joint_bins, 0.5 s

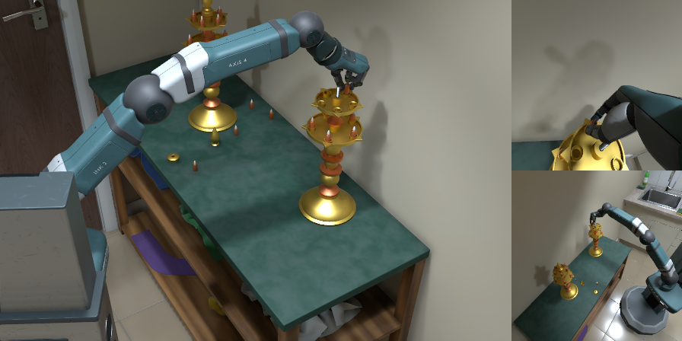R joints 68 42 41 56 28, 364 -671 363, 31 0 -95, 0 -100 0, 0, tips 15 37 124, 16 59 125, 7 45 63. Torso joints 485. Base. Camera -988 -404 1253, 76 -3 -65, -4 -100 0

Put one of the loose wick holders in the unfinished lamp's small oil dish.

128 127 133 125 128 0 128 128 128 128 128 128 128 128 128 128 128 128 128
